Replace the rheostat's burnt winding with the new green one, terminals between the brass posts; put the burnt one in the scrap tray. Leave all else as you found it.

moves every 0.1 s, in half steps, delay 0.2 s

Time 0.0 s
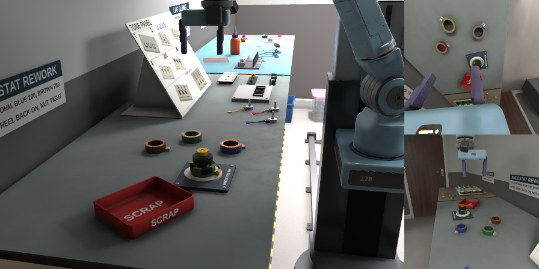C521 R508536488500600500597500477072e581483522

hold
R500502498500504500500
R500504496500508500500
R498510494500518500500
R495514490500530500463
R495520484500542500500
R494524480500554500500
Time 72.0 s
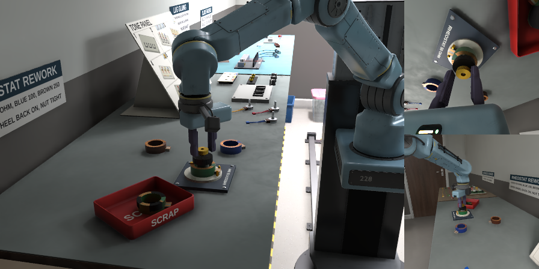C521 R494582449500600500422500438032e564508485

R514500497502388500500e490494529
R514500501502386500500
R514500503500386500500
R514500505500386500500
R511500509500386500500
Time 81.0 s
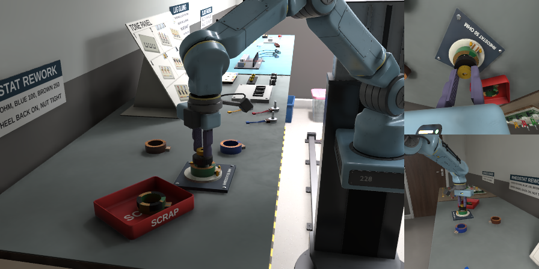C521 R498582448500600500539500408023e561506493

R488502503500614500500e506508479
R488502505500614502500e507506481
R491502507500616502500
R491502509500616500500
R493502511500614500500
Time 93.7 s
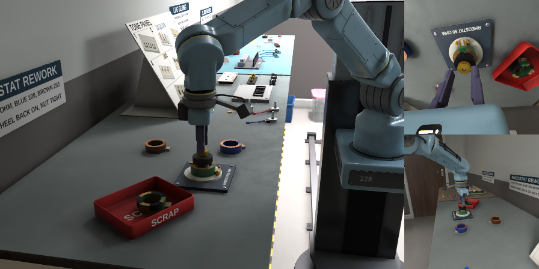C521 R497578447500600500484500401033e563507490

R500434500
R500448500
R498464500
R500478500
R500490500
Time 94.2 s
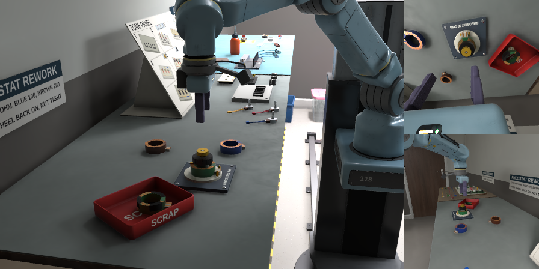C521 R497562447500600500484500401072e565504491

hold
hold
hold
hold
hold
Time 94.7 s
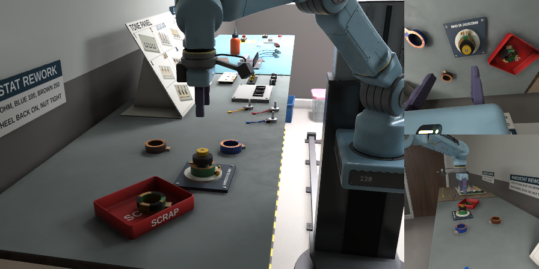C521 R497560447500600500484500401072e565504491

hold
hold
hold
hold
hold
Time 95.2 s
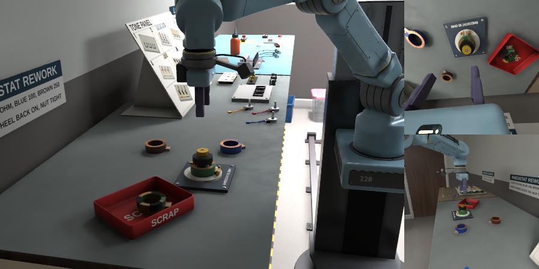C521 R497560447500600500484500401072e565504491

done
